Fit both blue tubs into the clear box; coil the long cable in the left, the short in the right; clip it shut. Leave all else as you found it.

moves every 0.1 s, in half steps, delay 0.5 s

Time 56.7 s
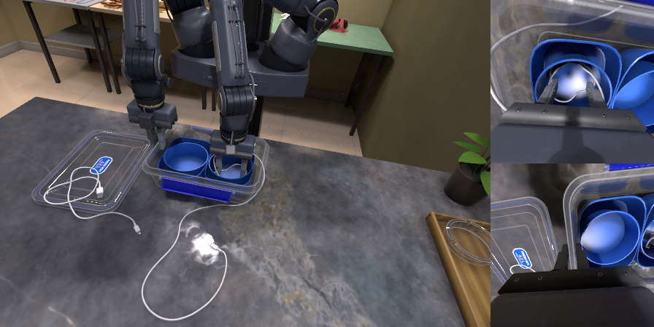C542 R450623400501600500598499481014e449492430 L501636390500600500401500515055e489513434

hold
L500500500500500500475
hold
hold
hold
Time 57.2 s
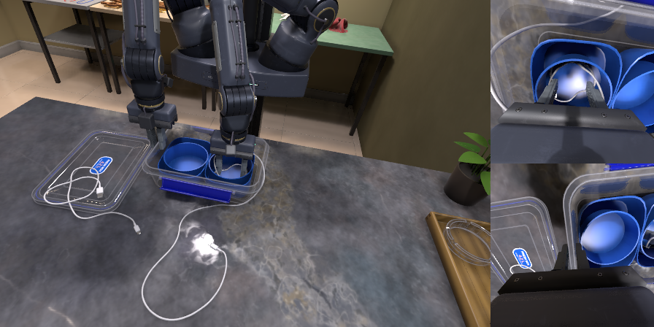C542 R450623400501600500598499481014e449492430 L502636390500600500401500515049e489513434

hold
hold
L500498502
L500490500
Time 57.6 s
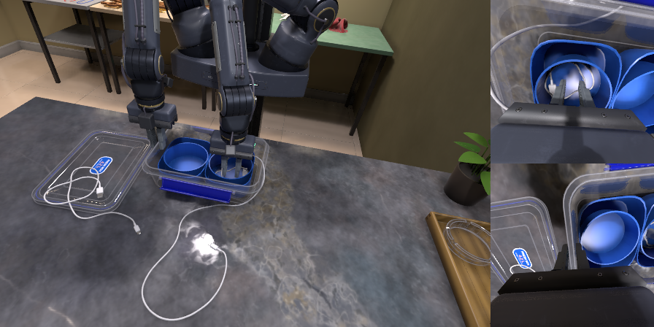C542 R450623400501600500598499481014e449492430 L501636390500600500401500515020e489513434

L497478495
L496460493
L498438492
L499430496500528500500
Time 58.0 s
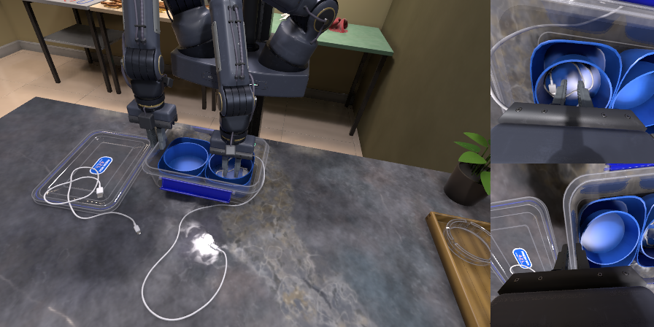C542 R450623400501600500598499481014e449492430 L501636390500600500401500515020e489513434

L500436500500574500500
L502450500500608500500
L502468500500618500500
L500482502500622500500
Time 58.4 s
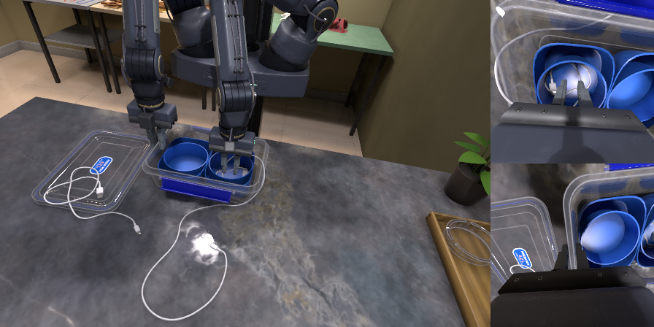C542 R450623400501600500598499481014e449492430 L501629389500600500401500515020e489508437

L500492502500620500500
L502496501500620500500e537482473
L502498501500620500500
L500500502500620500500
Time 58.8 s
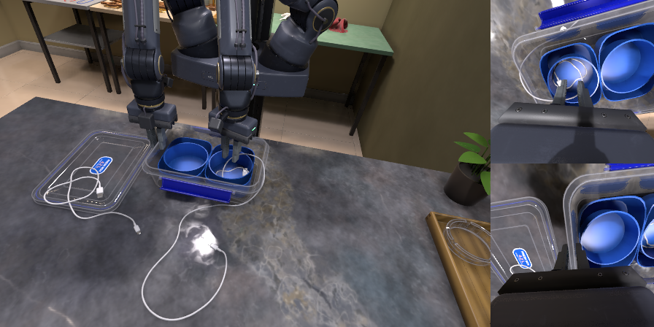C542 R450623400501600500598499481014e449492430 L501617388500600500425500566020e497497437

L500500502500622500500
L502498501498622500500
L502498501500620500500
L500500502500618500500
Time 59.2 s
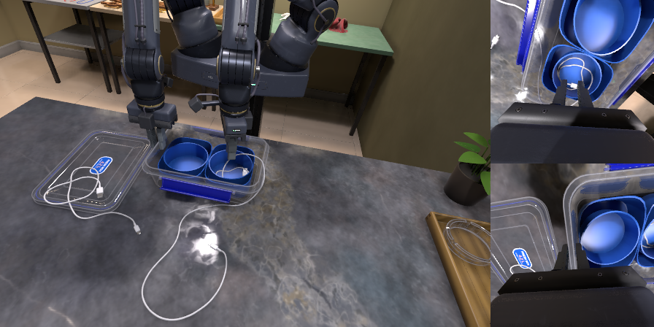C542 R450623400501600500598499481014e449491430 L501615388500600500505500600020e505492432

L500500502500618500500
L500498502500622500500
L502498501500618500500
L502498501500620500500
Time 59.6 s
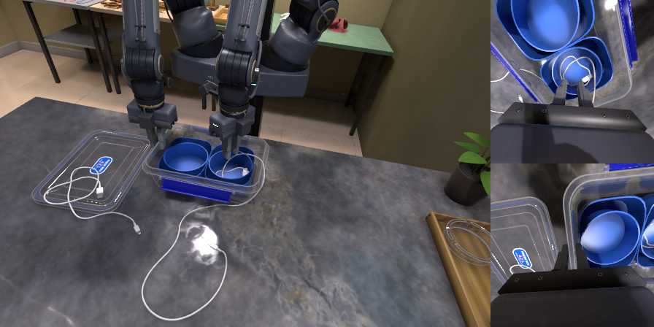C542 R450623400501600500598499481014e449491430 L501616388500600499582500558020e515489426

L500498502500620500500
L500500502500622500500
L502500501498620500500
L502498501498622500500
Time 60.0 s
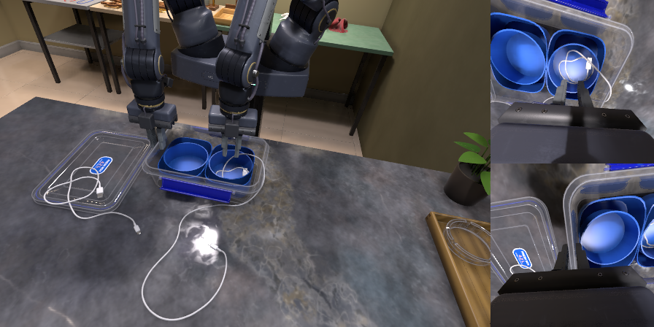C542 R450623400501600500598499481014e449491430 L500616388500600500596500473020e524489420

L500498502500620500500
L500500502500620500500
L500500502500620500500
L500502502498620500500
